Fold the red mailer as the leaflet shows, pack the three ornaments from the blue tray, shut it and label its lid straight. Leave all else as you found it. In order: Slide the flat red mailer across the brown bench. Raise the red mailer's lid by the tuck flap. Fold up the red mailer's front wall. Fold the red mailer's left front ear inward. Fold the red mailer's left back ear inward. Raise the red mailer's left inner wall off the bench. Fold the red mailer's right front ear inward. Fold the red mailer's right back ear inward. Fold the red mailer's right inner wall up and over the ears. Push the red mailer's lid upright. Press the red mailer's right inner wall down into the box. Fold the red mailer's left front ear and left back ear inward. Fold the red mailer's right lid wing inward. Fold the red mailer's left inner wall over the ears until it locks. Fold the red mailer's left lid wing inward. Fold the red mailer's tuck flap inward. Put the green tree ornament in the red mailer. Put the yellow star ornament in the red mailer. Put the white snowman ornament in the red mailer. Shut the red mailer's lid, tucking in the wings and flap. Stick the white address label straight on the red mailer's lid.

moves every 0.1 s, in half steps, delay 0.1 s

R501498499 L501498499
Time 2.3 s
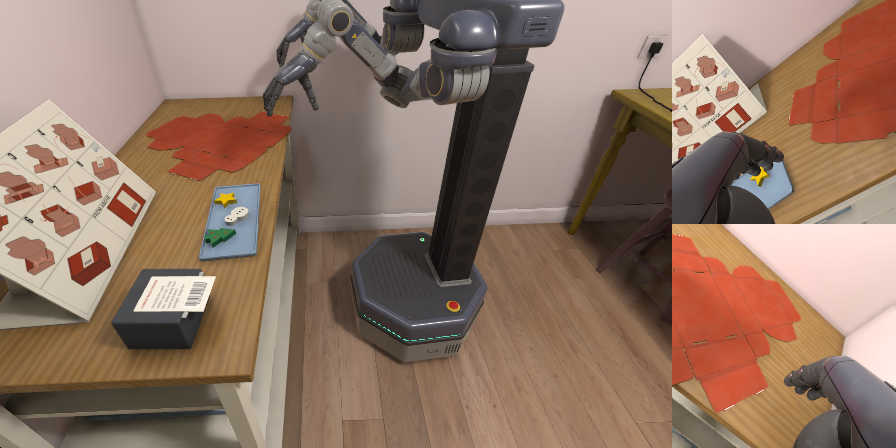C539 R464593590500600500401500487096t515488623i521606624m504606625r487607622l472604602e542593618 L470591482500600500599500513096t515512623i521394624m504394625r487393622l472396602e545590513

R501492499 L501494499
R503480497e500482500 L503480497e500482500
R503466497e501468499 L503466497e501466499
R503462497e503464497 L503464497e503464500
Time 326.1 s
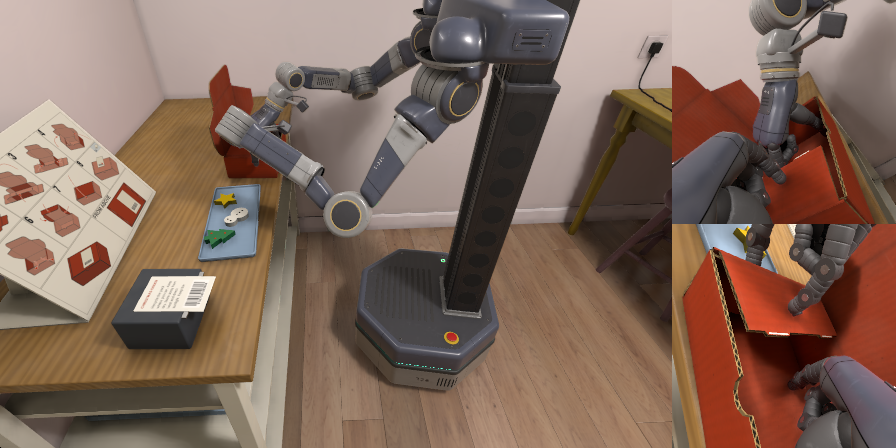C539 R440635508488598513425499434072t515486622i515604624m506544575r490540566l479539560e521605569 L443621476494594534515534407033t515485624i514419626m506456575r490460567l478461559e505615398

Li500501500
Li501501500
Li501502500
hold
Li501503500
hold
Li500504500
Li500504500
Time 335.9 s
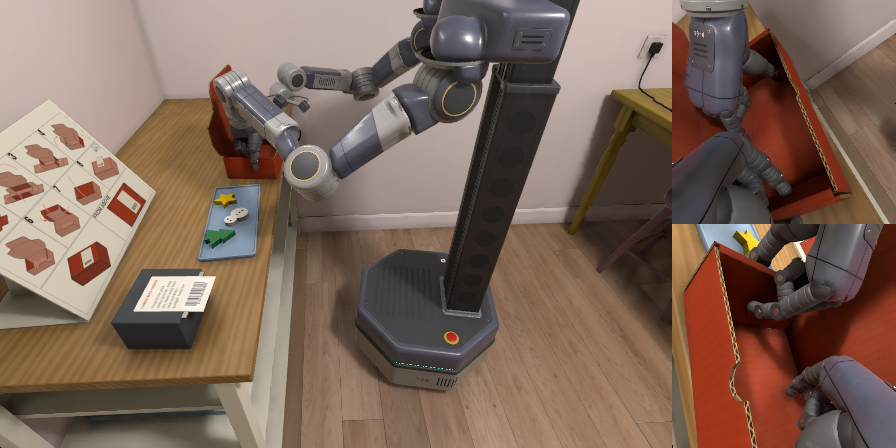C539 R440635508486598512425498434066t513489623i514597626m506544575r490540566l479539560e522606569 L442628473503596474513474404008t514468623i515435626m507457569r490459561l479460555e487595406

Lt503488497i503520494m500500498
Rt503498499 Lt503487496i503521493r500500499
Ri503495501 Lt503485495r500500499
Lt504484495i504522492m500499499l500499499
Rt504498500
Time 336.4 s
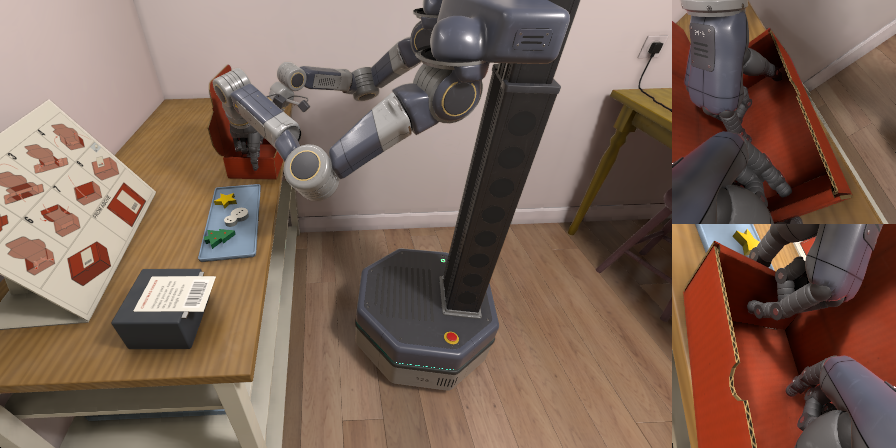C539 R440635508486598512425498434067t514488623i515597626m506544575r490540566l479539560e522606569 L442628473503596474513474404008t514469623i515436626m507456567r490459560l478460554e487596406

Lt504482494i504524491r500499499
Ri503495502 Lt504481493i504525490m500500499r499499498
Rt504499499
Lt505479492i505527489m500500499l500500499
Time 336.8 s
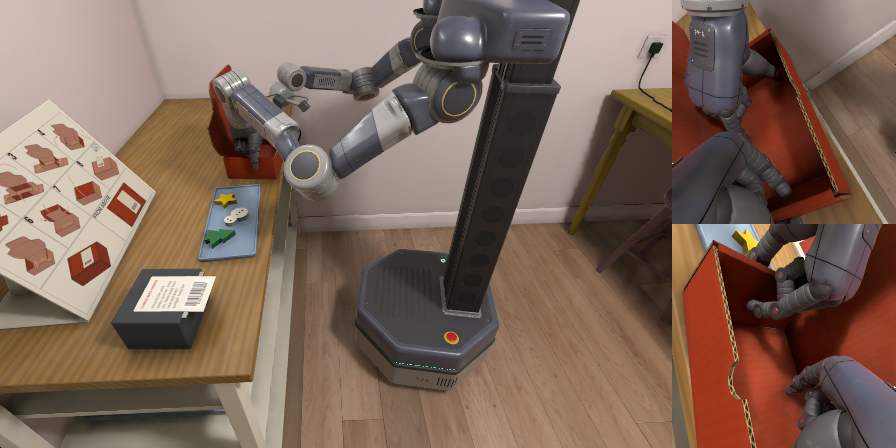C539 R440635508486598512425497434067t515488623i515597626m506544575r490540566l479539560e522606569 L442628473503596474513474404008t514468623i515436626m507456566r490458558l478459553e487596406

hold
Rt505500500i502496501 Lt505477491i505529488m500500499r500499499
Rt506501501
Rt506502501i502497500 Lt505475490i505531487m500500498r500499499l501499499
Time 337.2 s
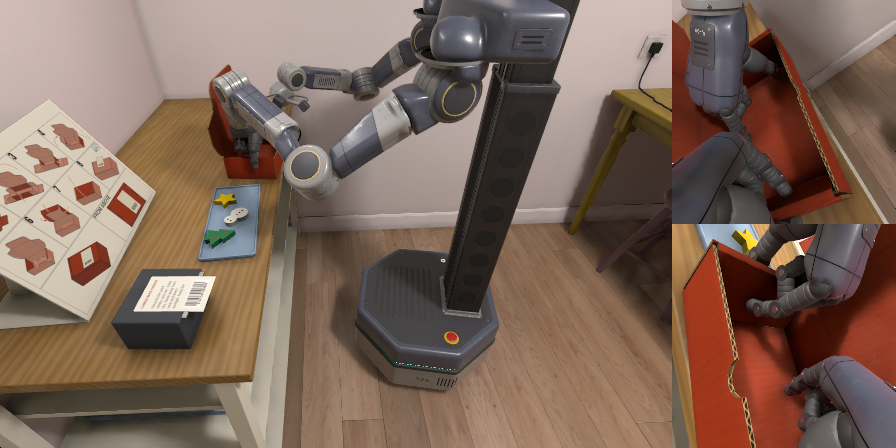C539 R440635508486598512425497434067t515488622i516597626m506544575r490540566l479539560e522606569 L442628473503597474513474404007t515468623i517436626m507456564r490457557l478459552e487596406

Rt505503501i502498500
Rt504504501i502499500
hold
Rt504503500i502497501
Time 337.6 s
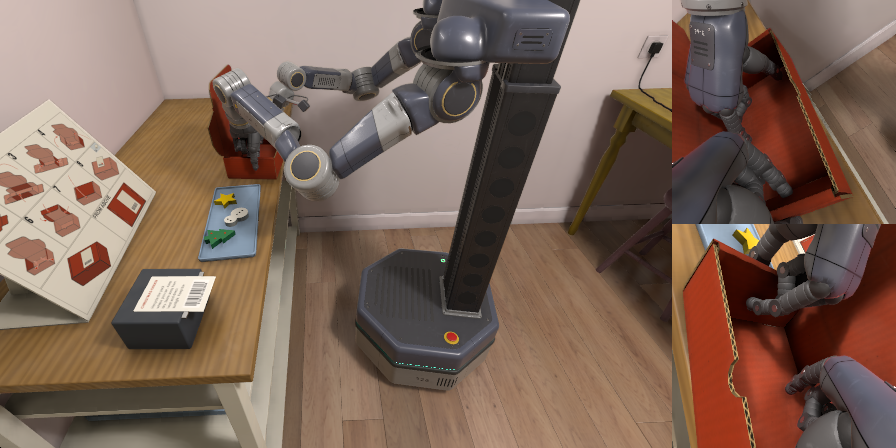C539 R440635508487598512425498434067t515489623i516598625m506544575r490540566l479539560e522606569 L442628473503597474513474404006t515468623i516438625m507456563r490457557l478458552e487596405

hold
hold
Rt505503501i501495501 Lt505473489m500499500r500500499l500500499
Li505527488
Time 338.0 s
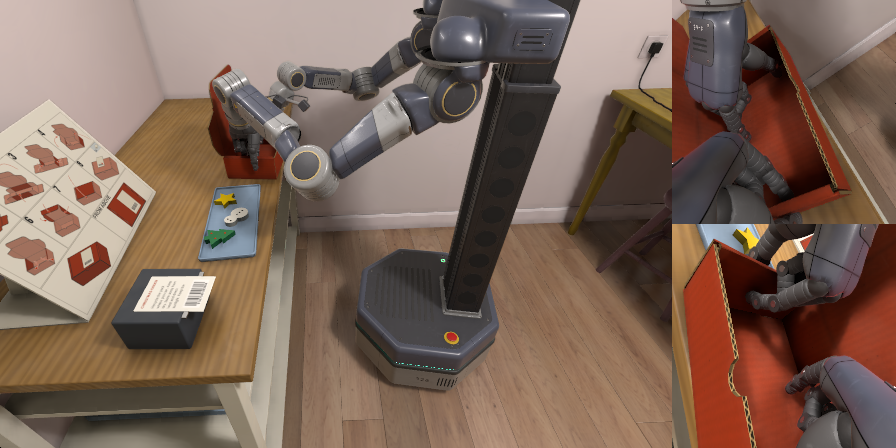C539 R440635508487598512425498434067t515489622i516598625m506544575r490540566l479539560e522606569 L442628472504596473513473405000t516464622i516444624m507455563r490457556l478458551e487596405

Rt505504501
hold
Ri502495501
Ri502494502
Lt505475489
Ri502493502
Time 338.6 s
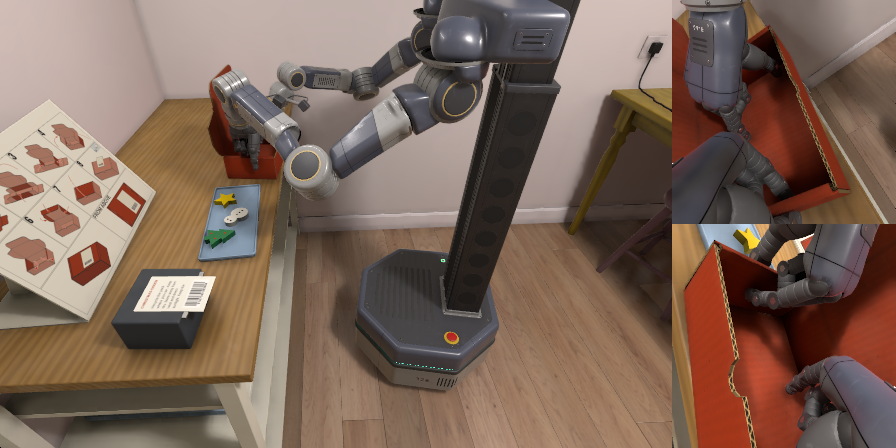C539 R440635508487598512425498434067t515489622i515598626m506544575r490540566l479539560e522606569 L442628472503596473513473405000t516464622i516444625m507455563r490457556l478458551e487595405

hold
Ri502494501
Rt504504501
Ri502495501
hold
L501504501
Rt504503500
hold
Ri502494501
Rt506502500
Rt504503501
Lt506474488i505524488
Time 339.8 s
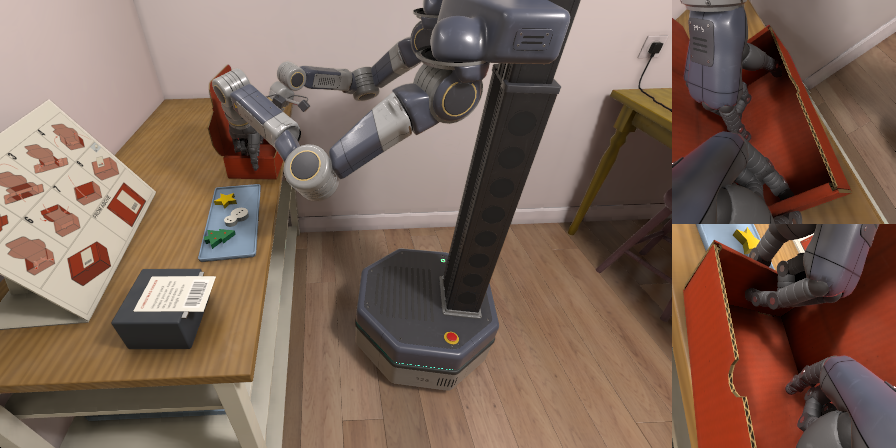C539 R440635508487598512425498434068t515488622i515598625m506544575r490540566l479539560e522606569 L442628472504596473513473405000t516464622i516444625m507455563r490457556l478458551e487595405

Rt503503501i501493502
hold
hold
Ri502494501
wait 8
Ri503494502
hold
hold
hold
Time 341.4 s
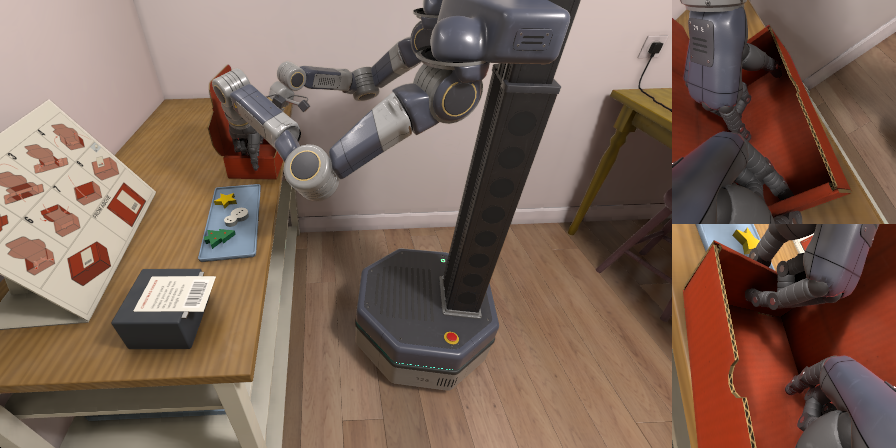C539 R440635508487598512425498434067t515489622i516598626m506544575r490540566l479539560e522606569 L442628472504596473513473405000t516464622i516444625m507455563r490457556l478458551e487595405

hold
Ri502495501
Ri502496501
hold
Ri502497501
hold
hold
Ri502498500
Ri502499500
hold
hold
Li505523489
hold
hold
Ri502498501
Ri502497501
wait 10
L501506499503504500500
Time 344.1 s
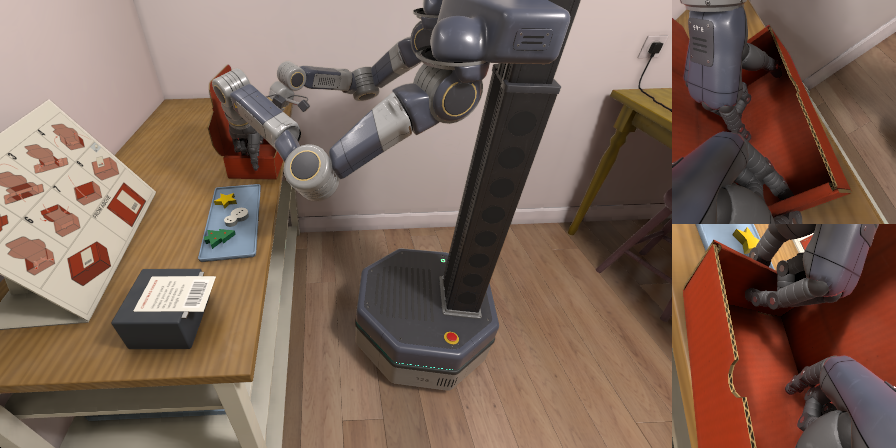C539 R440635508487598512425498434067t515489622i516598626m506544575r490540566l479539560e522606569 L442628472504596473513473405000t516464622i516444625m507455563r490457556l478458551e487595405

L502510496506506500500
Ri501497500 L500514494508506500500
Ri501497501 L500518492508506500500
L500526492507504499500
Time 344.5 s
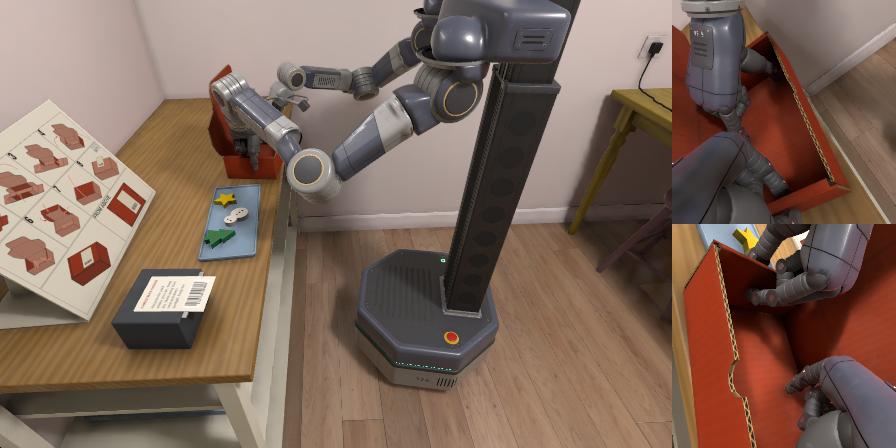C539 R440635508487598512425498434067t515489622i515599625m506544575r490540566l479539560e522606569 L442628472501598479509479403000t516463622i516444625m507455563r490457556l478458551e489597404

Ri502496501 L500534492506502500500
L500538492503502500500t502478490i506527486
L500540492500500497500
Ri502495501 L500540492
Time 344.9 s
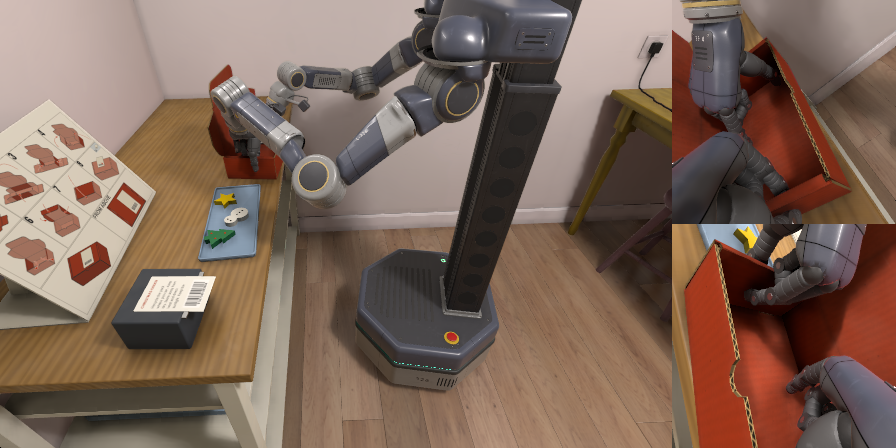C539 R441635508487598513425499434067t515490622i515599625m506544575r490540566l479539560e522605568 L442629472500599484508484402000t516464622i516446624m507455562r490457556l478458551e491600403

Ri502494502
L499536490497500497500
Ri502493502
hold
hold
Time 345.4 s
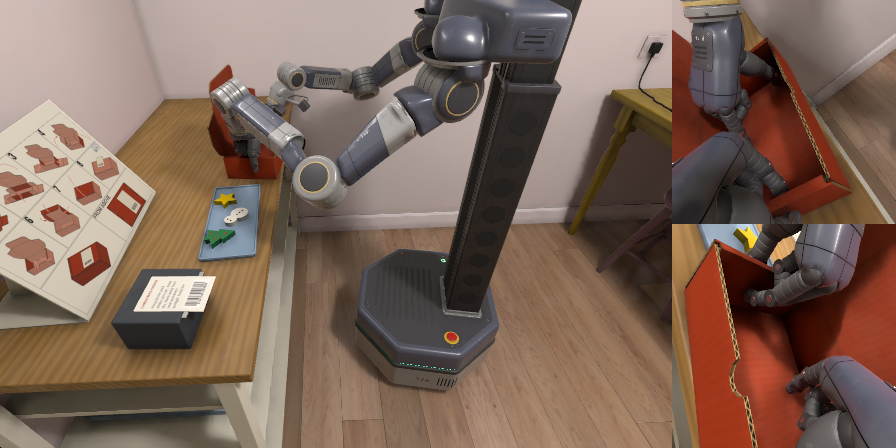C539 R441635508487598513425499434067t515490622i516599625m506544575r490540566l479539560e522605569 L442629472500599484508484402000t516464622i517446624m507455562r490457556l478458551e491600403

hold
hold
hold
hold
hold
hold
hold
hold
Ri502494501
hold
hold
hold
Ri502493502
Ri502492502
hold
hold
hold
hold
hold
hold
hold
Ri503492502
hold
hold
hold
hold
Ri502492502
hold
hold
hold
hold
Ri502493501
hold
hold
hold
hold
Ri502492502
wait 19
Ri501492502
hold
hold
hold
hold
hold
hold
Ri502493501
hold
hold
Ri502493502
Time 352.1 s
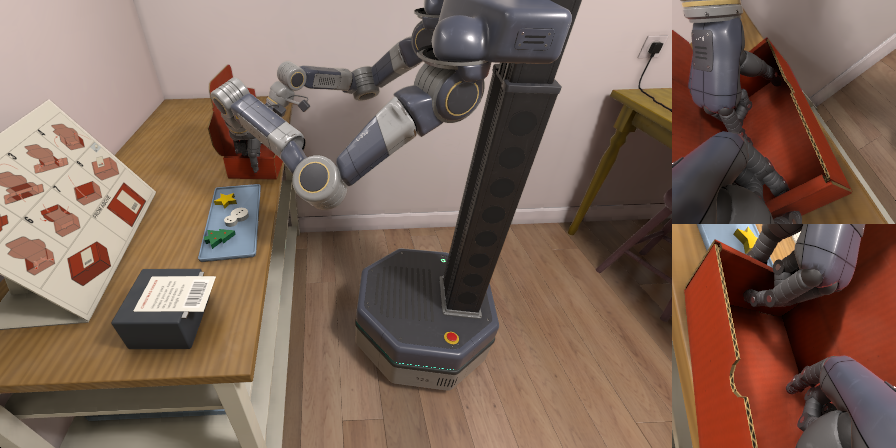C539 R441635508487598513425499434067t515490622i515599625m506544575r490540566l479539560e522605568 L442629472500599484508484402000t516464622i517446624m507455562r490457556l478458551e491600403

Ri502492502
hold
hold
hold
hold
hold
Ri503492502
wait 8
Ri502492502
hold
hold
hold
hold
Ri502493501
hold
Lt502479492i504522489
Ri502493502 L500528492t501490497i502510496
Ri502492502 L500518492t500501500i500499500
L500508494t500502500i499499500
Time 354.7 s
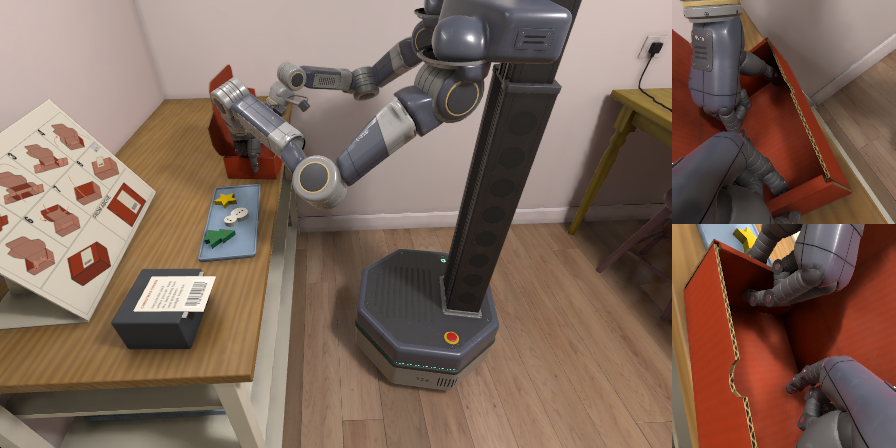C539 R441635508487598513425499434067t515490622i516599625m506544575r490540566l479539560e522606569 L442629472500599484508484402000t516465622i517445624m507454562r490457556l478458551e490600403

L500496497t500503500i499498500
L500492497t500504500i499497500
L500492500t500510501i499489500m500500502r500501502l500501501
Lt500517502i500479501m500503504r500502506l501502505
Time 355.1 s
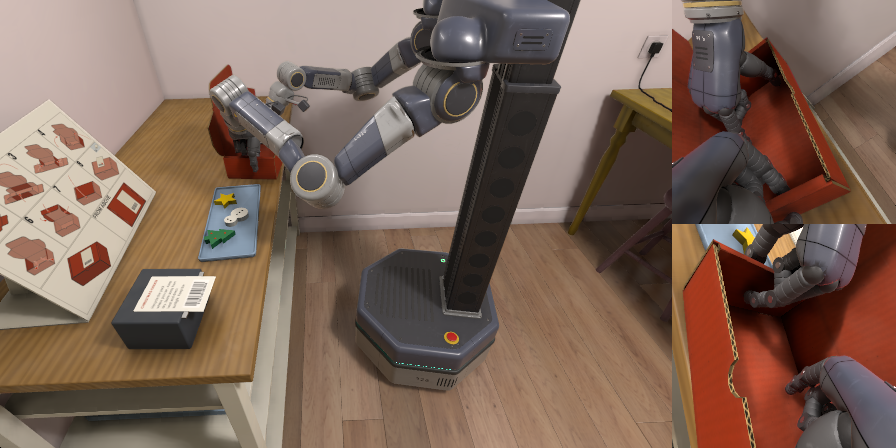C539 R440635508487598512425498434067t515489622i516598626m506544575r490540566l479539560e522606569 L442628472501598483508483402007t515469622i516440624m507455563r490457556l478458551e490599403

Li500482501m500503506r500501504l500501504
Li500490501m499501508r500503504l501502504
L499498499i500498500r500502504l501502503
L499484499m500500502l501501503
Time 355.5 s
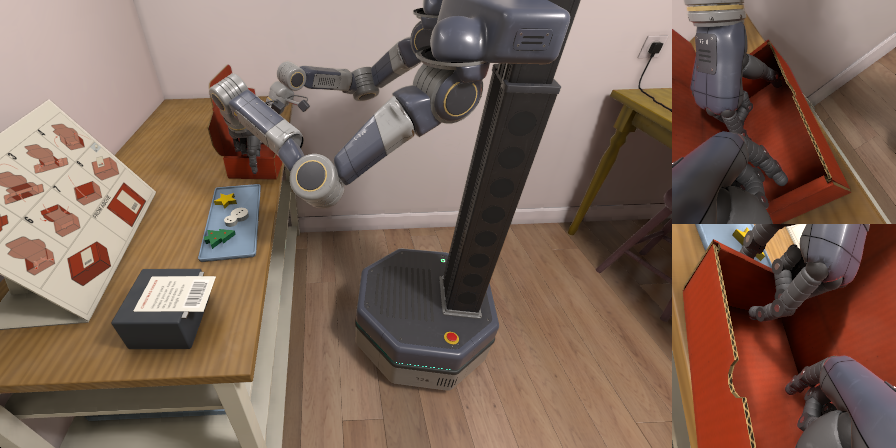C539 R440635508487598512425498434067t515489622i516598626m506544575r490540566l479539560e522606569 L442627472501599483508483402030t515484624i515421626m506457570r490460562l478461556e490599403

L499466499t500501500m500500503
L500450500r500500502l500500501e484470498
L500442497m500499502r500499502l500500501
L497450489504494496500l500500501
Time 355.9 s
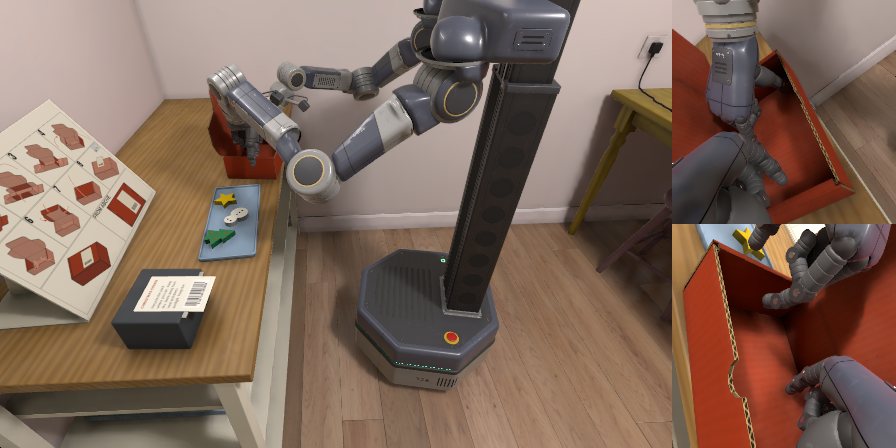C539 R440635508487598512425498434067t515489622i516598626m506544575r490540566l479539560e522606569 L442618471501599483508483402031t515485624i515421625m506457574r490461565l479461558e487593403

L498464480511486495500
L495482469516480493500
L495494463520476489500
L494500462521472488500
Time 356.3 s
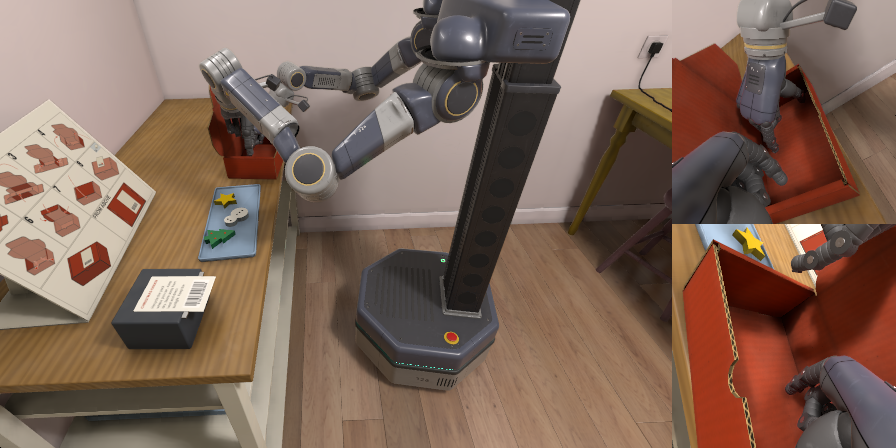C539 R440635508487598512425498434067t515489622i515598626m506544575r490540566l479539560e522606569 L442611467507600493519492402031t515485624i515421625m506456574r490460566l478461559e490596398

L494502462521472488500
L495502463520472489500
L495500463521472491500
L495500463523472489500
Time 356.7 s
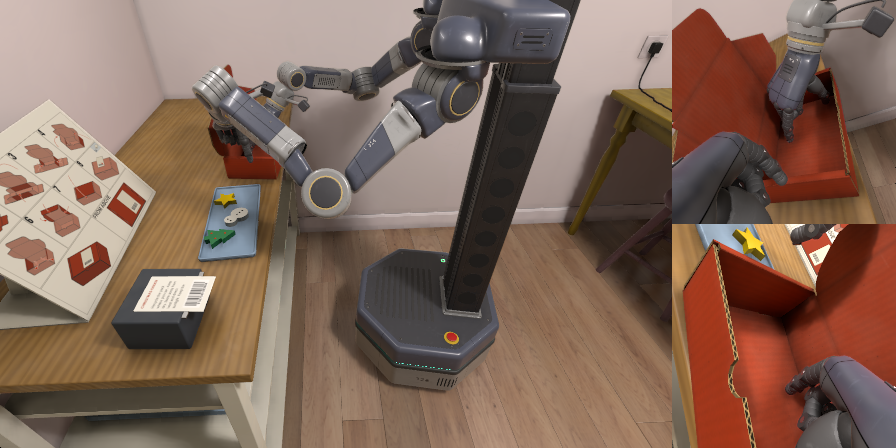C539 R440635508487598512425498434067t515489622i516598626m506544575r490540566l479539560e522606569 L441611459515598512540505408031t515485624i515421625m506456574r490460566l478461559e498603392

L495500463521472488500e536528480
L494500465520472489500
L495502466520474489500
L489502474523474489500
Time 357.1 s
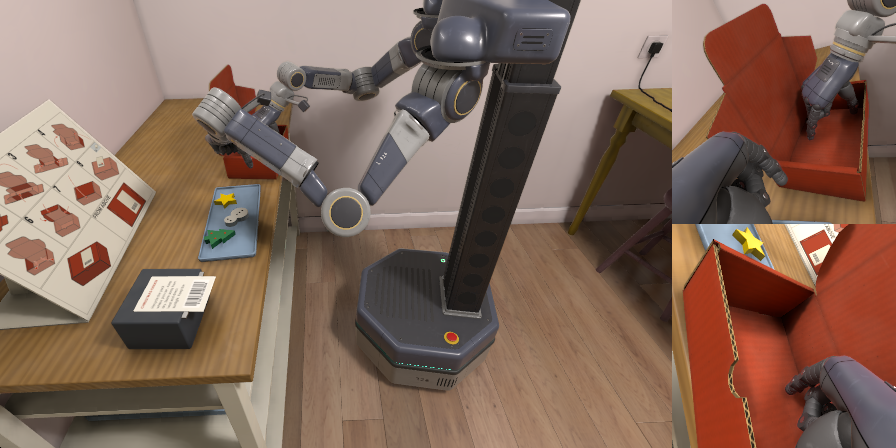C539 R440635508487598512425498434067t515489622i515598626m506544575r490540566l479539560e522606569 L440611451518593532559516421031t515485624i515421625m506456574r490460566l478461559e506610389

L482502484523472489500
L473504492520472489500
L466504502520472489500
L462504509520472489500
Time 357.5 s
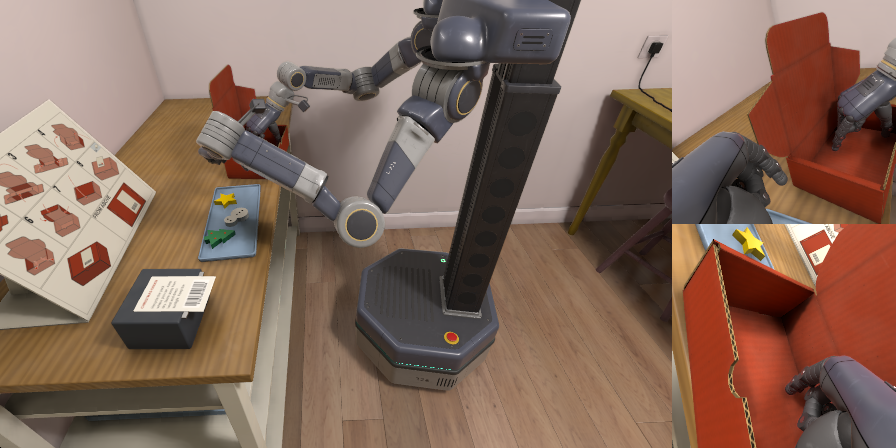C539 R440635508487598512425498434067t515489622i515598626m506544575r490540566l479539560e522606569 L436611449516585551576522439032t515485624i515421625m506456574r490460566l478461559e510614391

L462506512521472491500
L463504511523472489500
L463504511523472489500
L467506518517476492500
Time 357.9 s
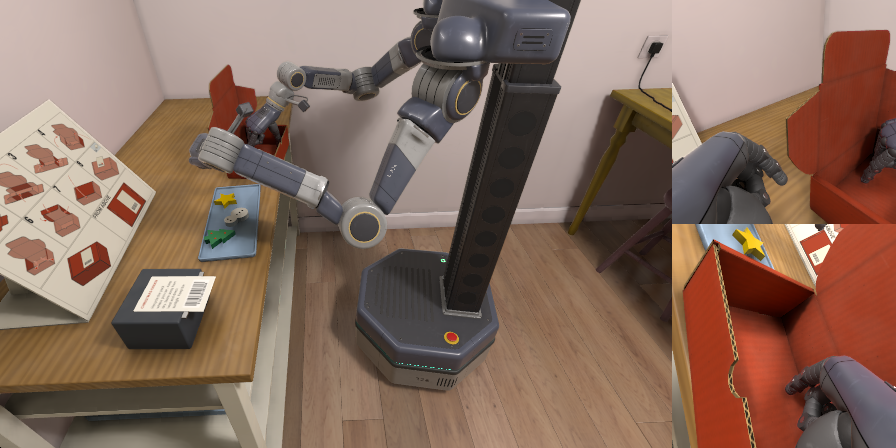C539 R440635508487598512425498434067t515489622i515598626m506544575r490540566l479539560e522606569 L427611451510573568589524461032t515485624i515421625m506456574r490460566l478461559e512618395

L474504528513482493500
L487506535507490496500e501506510
L501506538e504506507
L518504530e513512507
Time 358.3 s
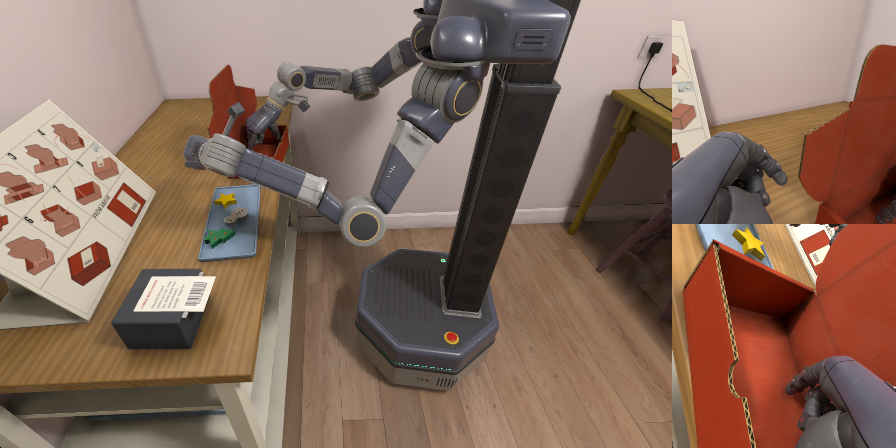C539 R440635508487598512425498434067t515489622i515598626m506544575r490540566l479539560e522606569 L423612458505567574594523473032t515485624i515421625m506456574r490460566l478461559e512619398

Ri501493501 L534504518500500500500e525518506
L544504508e535524505
L548504507e538524505
L551506512
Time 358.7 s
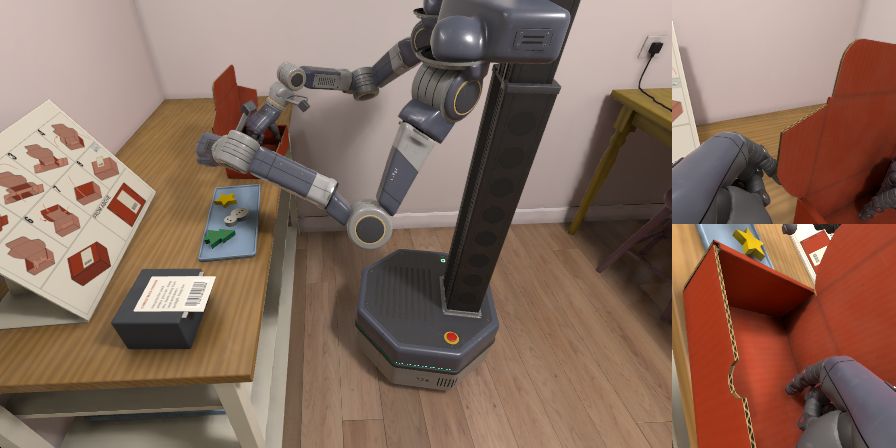C539 R440635508487598512425498434068t515488622i515598625m506544575r490540566l479539560e522606569 L430612461504567574594523474033t515485624i515419625m506456574r490460566l478461559e519624399

L549508522i500503500
Ri502494502 L540508533i501505500
L530508543i501506500
L516506551i501507500
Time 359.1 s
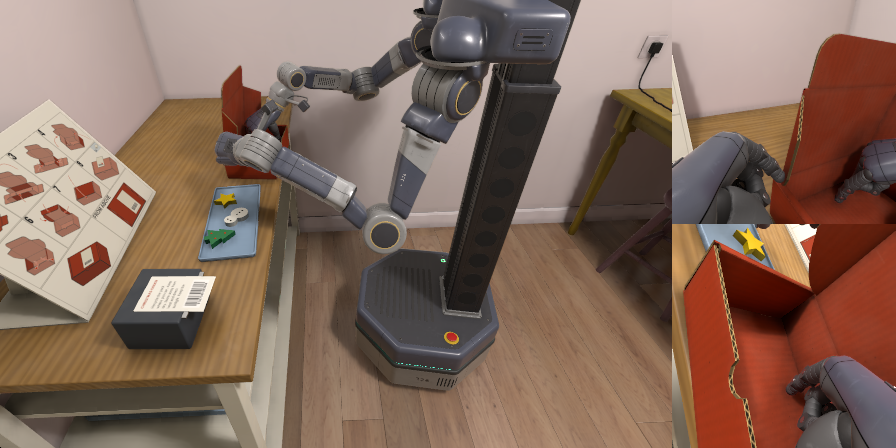C539 R440635508487598512425498434067t515488622i515598626m506544575r490540566l479539560e522606569 L439614466504567574594523474033t515485624i514418625m506456574r490460566l478461559e525628403

Ri503494501 L505502554i501506500
L496500542
L492500527
L497500506i501498500
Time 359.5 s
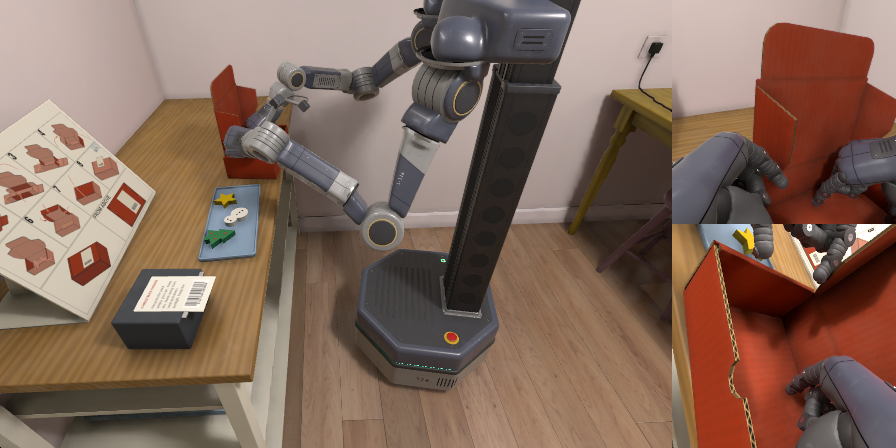C539 R440635508487598512425498434067t515488622i515598625m506544575r490540566l479539560e522606569 L440614476505567574594523474030t515485624i515425625m506456574r490460566l479461559e523628405

L505500485
L516496465i501497500
L524490450i500496501
L525488451
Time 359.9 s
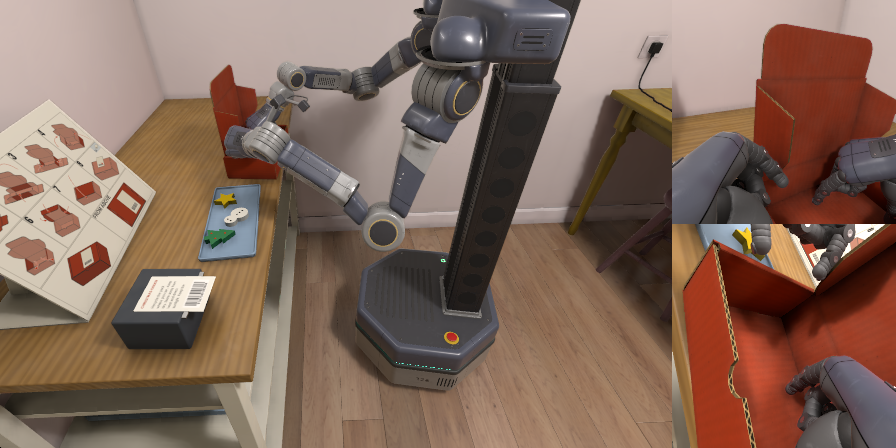C539 R440635508487598512425498434067t515488622i515598625m506544575r490540566l479539560e522606569 L443613471505567574594523474031t515485624i516423625m506456574r490460566l478461559e526629404

L523490461
L515494478
L504498493
hold
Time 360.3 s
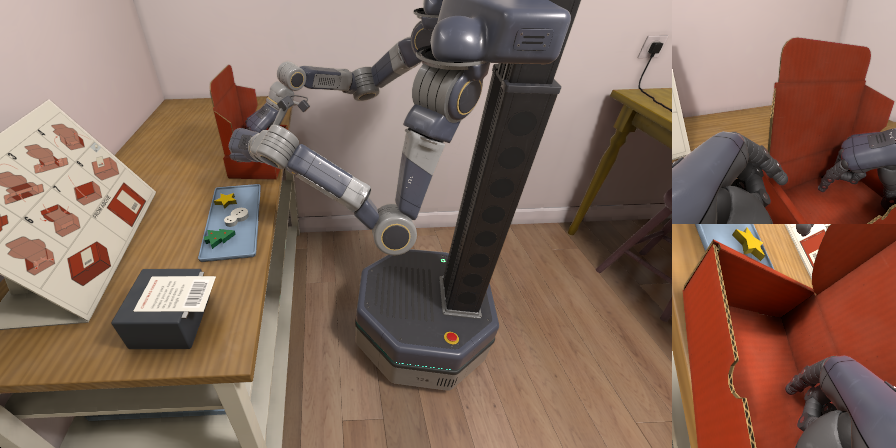C539 R440635508487598512425498434067t515489622i515598625m506544575r490540566l479539560e522606569 L447611464505567574594523474032t515485624i516421626m506456574r490460566l478461559e529630404

hold
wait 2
L497502500
hold
hold
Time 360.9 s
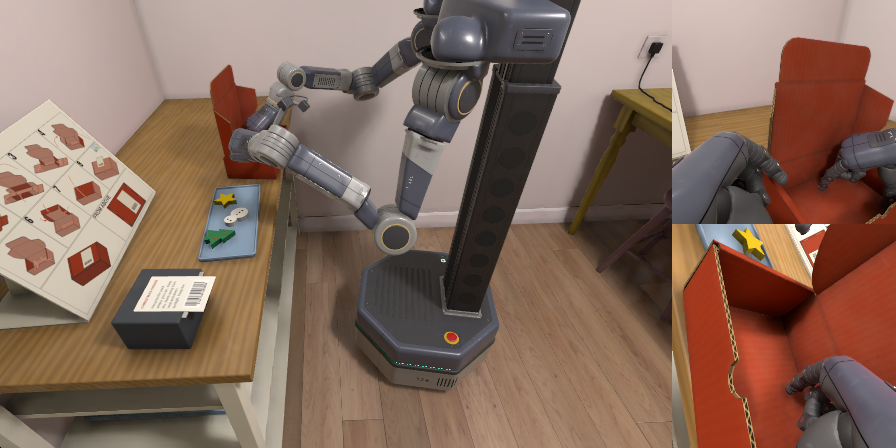C539 R440635508487598512425498434067t515489622i515598625m506544575r490540566l479539560e522606569 L447611464505567574594523473032t515485624i516421626m506456574r490460566l478461559e529630403

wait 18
L500478497487502504500e475484477
L502450493477506508500
L502436490470510509500
L500432492466512511500
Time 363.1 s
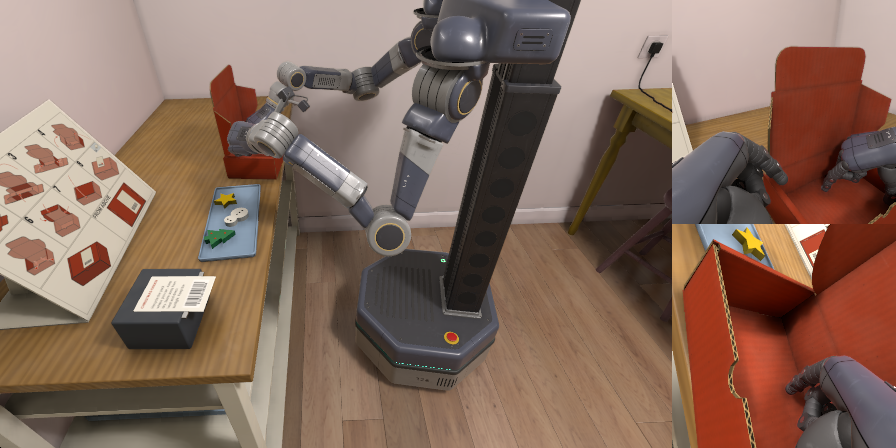C539 R440635508487598512425498434067t515488622i515598625m506544575r490540566l479539560e522606569 L447604462504575566592523468032t515485624i516421626m506456574r490460566l478461559e519623396

L500428492466510511500
L500428494466510511500
L494428508467512512500
L484426527470510512500e418396493
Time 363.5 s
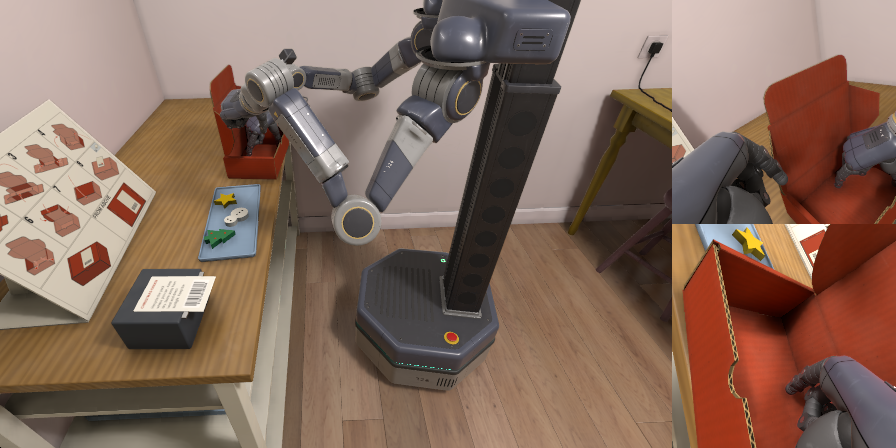C539 R440635508487598512425498434067t515488622i515598625m506544575r490540566l479539560e522606569 L447589460502590543587520454032t515485624i516421626m506456574r490460566l479461559e501606390

L474422545469510513500e416388514
L469422557470510515500e421386537
L466422563471508514500
L462430559474508514500
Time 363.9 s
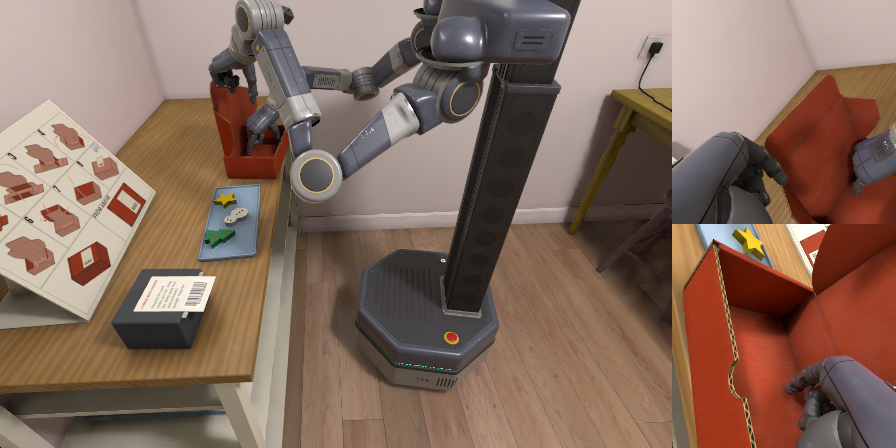C539 R440635508487598512425498434067t515488622i515598625m506544575r490540566l479539560e522606569 L441572469495598521581517443032t515485624i516421626m506456574r490460566l478461559e484580397

L452456554483506511500
L444486545490504507500
L438508537
L443524530
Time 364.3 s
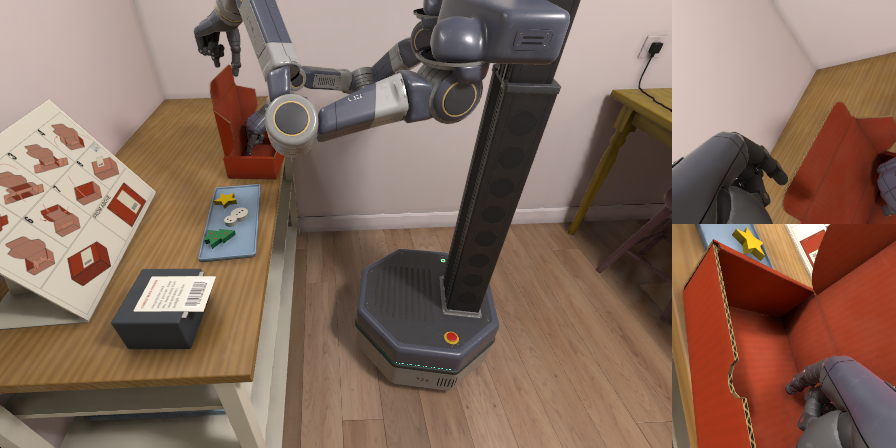C539 R440635508487598512425498434067t515488622i516598625m506544575r490540566l479539560e522606569 L430564480489599509577514438032t515485624i516421626m506456574r490460566l478461559e479569408

L463540519
L484550507e504524493
Ri502493502 L503546500500500500500e506526489
L517536498e506526492
